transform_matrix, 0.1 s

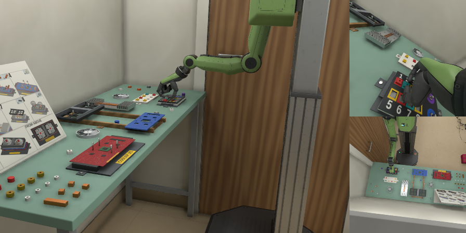R 516 -138 23, 4 6 -100, 100 -4 4, 6, tips 18 31 106, 18 60 108, 6 45 63, -10 44 55. Base. Camera -4 1564 454, 26 -92 -28, -96 -28 3
matrix: 0.042 0.998 0.042 0.516 0.997 -0.045 0.060 -0.138 0.062 0.039 -0.997 0.023; gripper: 0.006; thumb: 0.018 0.031 0.106; index: 0.018 0.060 0.108; middle: 0.006 0.045 0.063; ring: -0.010 0.044 0.055
base: 0.000 0.000 0.000

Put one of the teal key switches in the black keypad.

matrix: 0.018 1.000 0.008 0.507 0.999 -0.018 0.040 -0.139 0.040 0.007 -0.999 0.031; thumb: 0.018 0.032 0.106; index: 0.018 0.061 0.108; middle: 0.006 0.044 0.068; ring: -0.010 0.042 0.059
